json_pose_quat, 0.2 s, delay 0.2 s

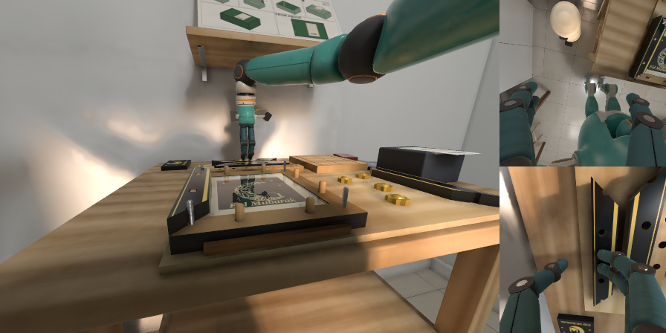R 700 -226 847, 12 -2 -99, -98 17 -13, 43, tips 0 -30 145, 12 30 147, -12 29 147. L 359 192 1070, 0 0 -100, 0 -100 0, 126, tips 0 75 145, 12 -74 147, -12 -74 147. Base. Camera 178 -35 926, 91 -36 -22, -37 -93 0
{"right": {"position": [0.700, -0.226, 0.847], "rotation": [0.039, -0.641, 0.765, -0.049], "gripper": 0.043, "thumb": [0.000, -0.030, 0.145], "index": [0.012, 0.030, 0.147], "middle": [-0.012, 0.029, 0.147]}, "left": {"position": [0.359, 0.192, 1.070], "rotation": [0.000, 1.000, 0.000, 0.000], "gripper": 0.126, "thumb": [0.000, 0.075, 0.145], "index": [0.012, -0.074, 0.147], "middle": [-0.012, -0.074, 0.147]}, "base": [0.000, 0.000, 0.000]}

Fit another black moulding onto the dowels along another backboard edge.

{"right": {"position": [0.708, -0.227, 0.841], "rotation": [0.039, -0.642, 0.765, -0.048], "thumb": [0.000, -0.031, 0.145], "index": [0.012, 0.029, 0.146]}}
